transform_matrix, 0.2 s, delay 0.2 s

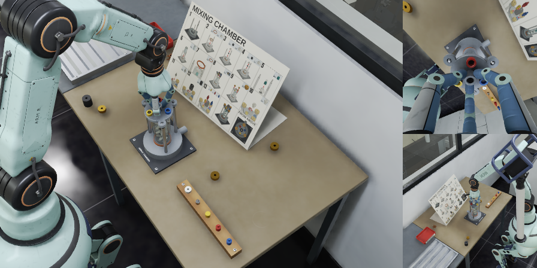R 375 105 198, 0 0 -100, 46 -89 0, 16, tips 0 -15 146, 14 8 146, -15 8 146. Base. Camera -9 -684 1235, 33 49 -81, 82 -57 -1
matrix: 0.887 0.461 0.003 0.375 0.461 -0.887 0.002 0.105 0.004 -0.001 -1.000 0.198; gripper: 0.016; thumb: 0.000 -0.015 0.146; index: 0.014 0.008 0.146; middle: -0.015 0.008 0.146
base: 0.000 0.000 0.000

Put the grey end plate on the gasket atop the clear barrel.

matrix: 0.886 0.463 0.004 0.375 0.463 -0.886 0.003 0.105 0.005 0.000 -1.000 0.186; gripper: 0.001; thumb: 0.000 0.000 0.138; index: -0.004 -0.001 0.136; middle: 0.003 -0.003 0.135
